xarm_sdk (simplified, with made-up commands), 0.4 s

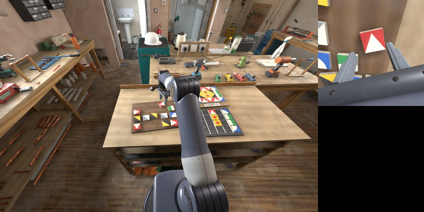R 659 115 65, 0 0 -100, 85 53 0, 58. Base. Camera 22 153 674, 69 -1 -73, -1 -100 0
arm.set_servo_cartesian([659.3, 114.6, 65.2, 179.8, 0.2, 122.0])
arm.set_gripper_position(448)
base.move(0.0, 0.0, 0.0)

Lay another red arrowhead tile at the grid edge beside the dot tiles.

arm.set_servo_cartesian([663.5, 122.9, 51.9, 179.3, 0.1, 117.1])
base.move(-0.2, -0.2, 0.0)
